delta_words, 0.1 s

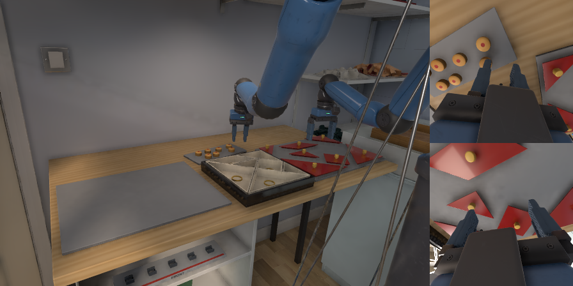R 460 352 1116, 0 100 0, 96 0 28, 94. L 117 373 1126, -1 99 12, 100 1 3, 37. Base. Camera 438, 1 33 94, 100 -3 0

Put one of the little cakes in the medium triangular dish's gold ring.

R right 1 L left 33 down 11 away 21 tipaway 2 ccw 4 B500500500
